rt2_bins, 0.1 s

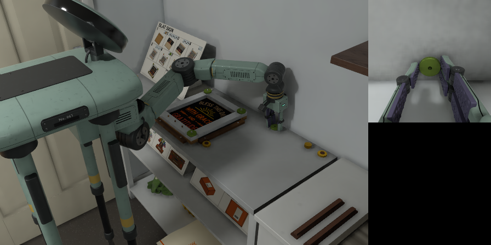R 799 -179 21, 15 1 -99, 0 100 1, 37. Base. Camera -186 -972 848, 46 70 -55, 81 -58 -5

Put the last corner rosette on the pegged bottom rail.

0 128 128 138 128 128 128 189 128 128 128
